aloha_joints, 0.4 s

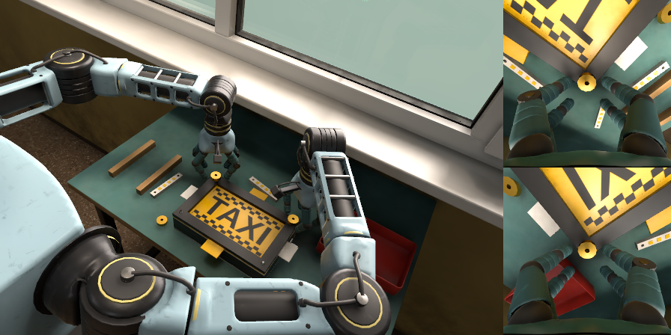R joints 76 59 -74 97 -97 95 161, 494 -300 78, -1 0 -100, 56 83 -1, 40, tips 19 -28 131, 19 28 131, -19 28 131, -19 -28 131. L joints 88 1 -89 68 -92 90 -165, 491 -56 77, -1 0 -100, -61 79 0, 40, tips 19 28 131, 19 -28 131, -19 -28 131, -19 28 131. Torso joints 581. Base. Camera -11 -420 731, 62 32 -72, 55 -83 10
[1.539, 0.021, -1.559, 1.191, -1.602, 1.569, -2.888, 0.36, 0.019, 0.028, 0.131, 0.019, -0.028, 0.131, -0.019, -0.028, 0.131, -0.019, 0.028, 0.131, 1.335, 1.025, -1.297, 1.689, -1.685, 1.662, 2.811, 0.36, 0.019, -0.028, 0.131, 0.019, 0.028, 0.131, -0.019, 0.028, 0.131, -0.019, -0.028, 0.131, 0.581, 0.000, 0.000, 0.000]

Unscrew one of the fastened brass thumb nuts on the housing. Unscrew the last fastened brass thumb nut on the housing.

[1.541, 0.027, -1.558, 1.197, -1.606, 1.565, -2.875, 0.17, 0.019, 0.017, 0.131, 0.019, -0.017, 0.131, -0.019, -0.016, 0.131, -0.019, 0.016, 0.131, 1.335, 1.027, -1.297, 1.690, -1.688, 1.660, 2.793, 0.16, 0.019, -0.017, 0.130, 0.019, 0.015, 0.129, -0.019, 0.015, 0.130, -0.019, -0.015, 0.129, 0.581, 0.000, 0.000, 0.000]
